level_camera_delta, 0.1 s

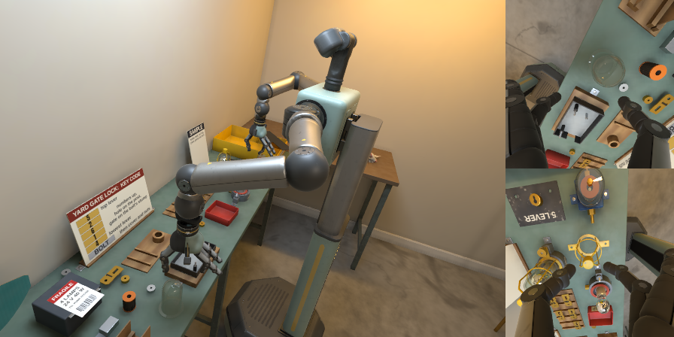R 117 641 1458, 1 100 -1, 93 -1 -37, 42, tips 0 -31 145, 23 103 129, 0 29 146, -23 103 129. L -89 694 642, 0 100 1, -99 1 -13, 88, tips 0 54 145, 23 -101 131, 0 -52 147, -23 -102 129. Base. Camera 824, 8 46 89, 99 -16 0

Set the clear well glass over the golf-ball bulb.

R500500500500500500501t500500500i500500499m500501500r500499500 L489494462499496500499t500499500i500498498m500499500r500500500 B500500500
